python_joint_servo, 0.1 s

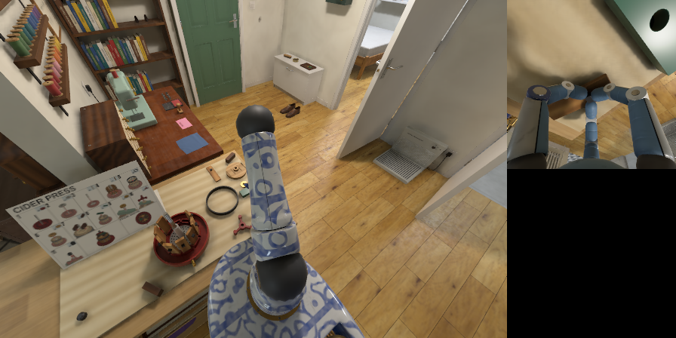R joints 21 52 -14 116 42 17 8, 391 -213 21, 0 0 -100, 21 -98 0, 11, tips 0 -16 132, 8 4 133, -14 8 132. Torso joints 594. Base. Camera 5 108 855, 55 -36 -75, -55 -83 0
arm.servo_j([0.360, 0.904, -0.247, 2.028, 0.737, 0.294, 0.135])
arm.gripper.move(0.011)
arm.move_thumb(0.000, -0.016, 0.132)
arm.move_index(0.008, 0.004, 0.133)
arm.move_middle(-0.014, 0.008, 0.132)
torso.move(0.594)
base.move(0.000, 0.000, 0.000)

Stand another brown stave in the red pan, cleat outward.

arm.servo_j([0.361, 0.905, -0.246, 2.028, 0.737, 0.293, 0.134])
arm.gripper.move(0.000)
arm.move_thumb(0.000, -0.010, 0.129)
arm.move_index(0.002, 0.001, 0.128)
arm.move_middle(-0.007, 0.005, 0.128)
